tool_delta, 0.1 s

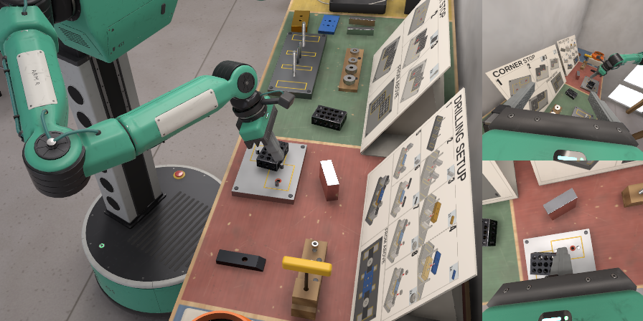R 26 810 856, 39 92 -9, -24 0 -97, 0. L 234 554 1342, 13 33 -93, -99 -3 -14, 110. Base. Camera 886, -5 69 72, 100 7 0

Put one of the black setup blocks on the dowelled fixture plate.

R498496499500499502540 L500500500500500500500 B500500500
